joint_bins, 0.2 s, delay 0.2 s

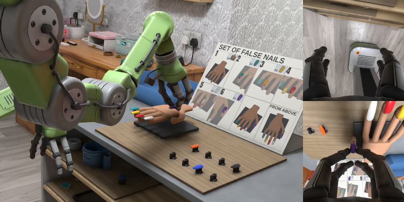R joints -23 30 33 62 126 126 64, 666 10 882, 43 0 -91, -1 100 0, 11, tips 18 -14 147, 18 13 147, -18 11 145, -18 -7 145. L joints 2 -41 53 96 126 140 -140, 340 207 683, -1 0 -100, 11 -99 0, 126, tips 18 74 147, 18 -74 147, -18 -74 147, -18 74 147. Torso joints 570. Base. Camera -178 -838 1246, 63 72 -29, 77 -64 7

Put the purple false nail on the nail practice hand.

128 127 125 129 131 122 132 0 128 128 128 128 128 128 128 128 128 128 128 128 128 128 128 128 128 128 128 255 128 128 128 128 128 128 128 128 128 128 128 128 128 128 128 128
